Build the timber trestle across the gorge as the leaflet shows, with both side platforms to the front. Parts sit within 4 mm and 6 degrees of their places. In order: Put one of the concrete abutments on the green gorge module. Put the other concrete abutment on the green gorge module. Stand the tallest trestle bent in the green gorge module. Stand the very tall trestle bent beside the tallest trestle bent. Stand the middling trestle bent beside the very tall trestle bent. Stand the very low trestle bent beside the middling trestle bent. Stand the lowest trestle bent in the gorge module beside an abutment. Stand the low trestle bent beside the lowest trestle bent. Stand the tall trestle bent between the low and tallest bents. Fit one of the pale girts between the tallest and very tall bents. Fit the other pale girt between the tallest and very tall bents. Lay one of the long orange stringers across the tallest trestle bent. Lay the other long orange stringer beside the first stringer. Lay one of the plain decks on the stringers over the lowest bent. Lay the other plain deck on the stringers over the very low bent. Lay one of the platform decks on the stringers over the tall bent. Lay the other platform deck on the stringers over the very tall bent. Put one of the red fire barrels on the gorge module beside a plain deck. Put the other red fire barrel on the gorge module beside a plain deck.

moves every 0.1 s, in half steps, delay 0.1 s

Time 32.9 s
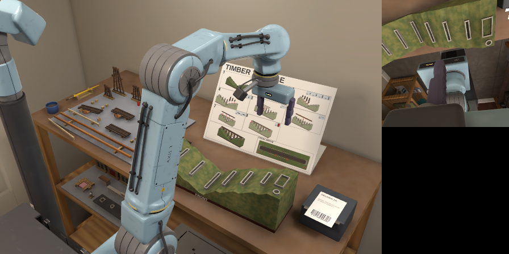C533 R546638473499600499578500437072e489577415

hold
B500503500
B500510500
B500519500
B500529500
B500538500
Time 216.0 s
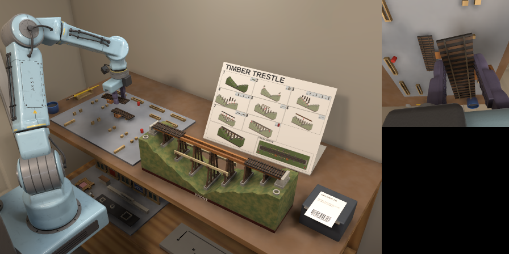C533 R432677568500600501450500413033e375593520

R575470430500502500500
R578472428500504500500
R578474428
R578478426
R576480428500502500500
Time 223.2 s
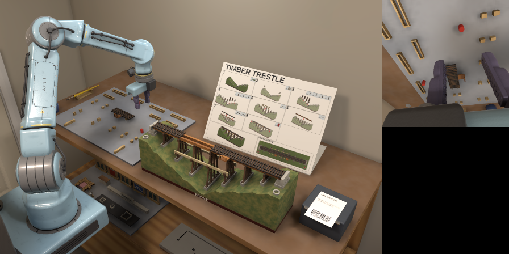C533 R452680567500600500438500421043e388598528

R431536578
R432536576
R432538576502500500500e458542536
R432540576
R439540569
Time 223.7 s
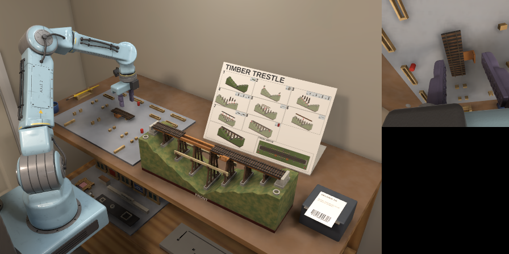C533 R433690588500600500438500422043e376608538

R446540563
R463532543500502500500
R476524526
R489512512
hold
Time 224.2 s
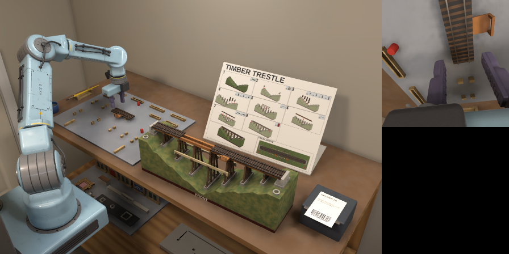C533 R422699600500600500437500422043e370618545

hold
hold
hold
R504508493
R506516489
R504520489
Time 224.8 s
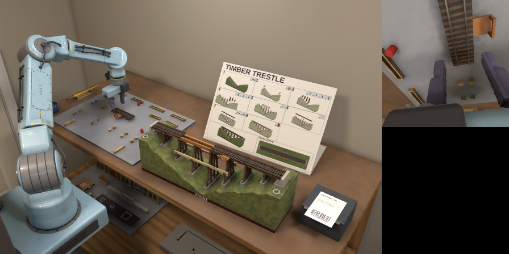C533 R422700599500600500437500422043e370619545

R502524492
R501528496
R500530500
R498520500
R496508497
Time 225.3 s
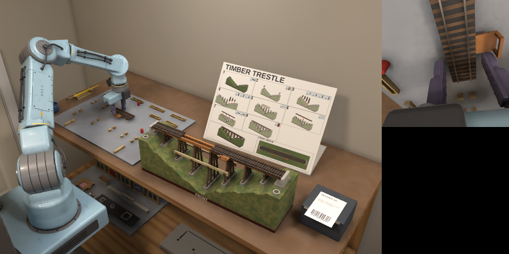C533 R423707598500600500437500422043e370621547

hold
hold
R500500500500500500484
hold
hold
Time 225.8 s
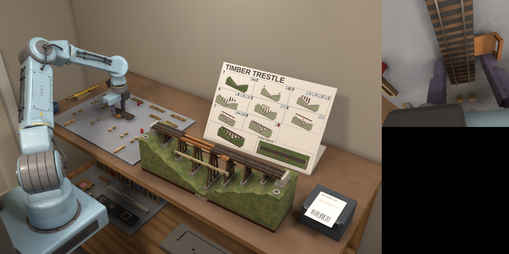C533 R422708598500600500437500422038e370621547

hold
hold
hold
R500500500500500500490
hold
hold
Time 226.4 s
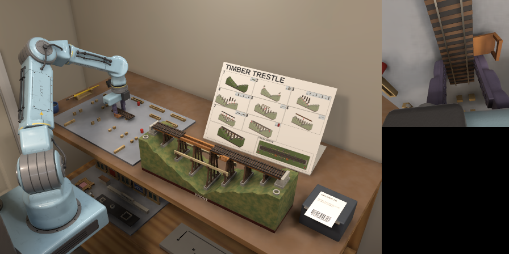C533 R422708598500600500437500422033e370621547

hold
hold
R503482496
R508462491
R522442472
R536432454500498500500e511452466
